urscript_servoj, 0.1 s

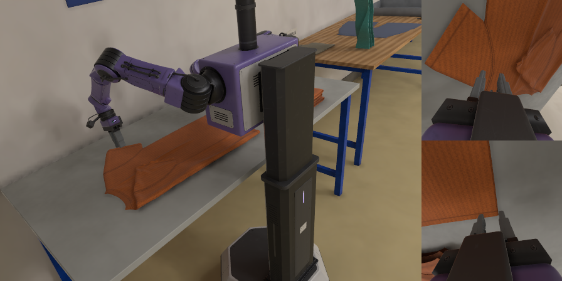R joints 84 40 80 94 -69 -91 -8, 520 -160 857, 0 0 -100, 100 0 0, 32. L joints 117 27 18 74 -11 -81 -58, 527 337 883, -30 0 -95, -95 0 30, 29. Torso joints 763. Base. Camera -687 837 1557, 67 -55 -50, -69 -71 -13
servoj([1.4600, 0.6952, 1.3977, 1.6360, -1.2042, -1.5892, -0.1370]) # right
rq_move(167) # right
servoj([2.0507, 0.4697, 0.3166, 1.2854, -0.1971, -1.4069, -1.0182]) # left
rq_move(178) # left
set_torso([0.763])
set_base([0.000, 0.000, 0.0000])

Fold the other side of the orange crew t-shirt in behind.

servoj([1.4611, 0.6952, 1.3982, 1.6349, -1.2024, -1.5905, -0.1381]) # right
servoj([2.0243, 0.4529, 0.3379, 1.2143, -0.2420, -1.3164, -1.0558]) # left
rq_move(169) # left
